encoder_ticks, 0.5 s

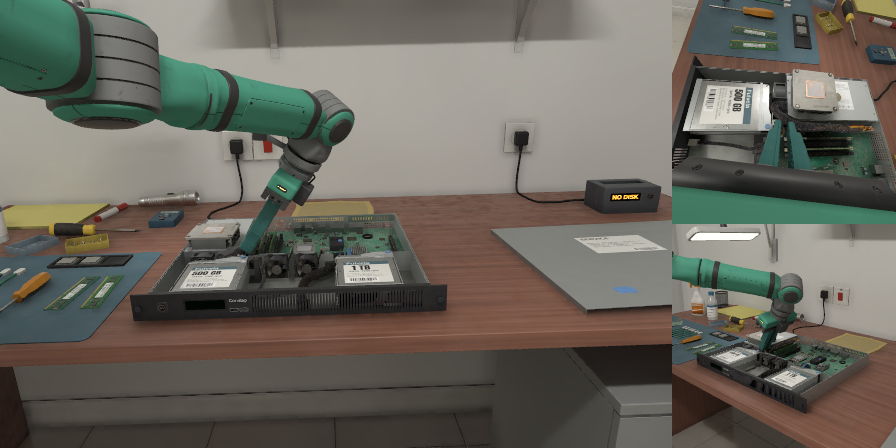R joints 49 75 88 37 130 96 -126, 493 -640 819, 48 29 -83, 59 -80 7, 12. Camera -231 -126 1126, 67 -68 -30, -72 -69 -3
2610,2899,3053,2468,3532,3137,611,12

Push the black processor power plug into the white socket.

2591,2899,3096,2533,3553,3134,698,12
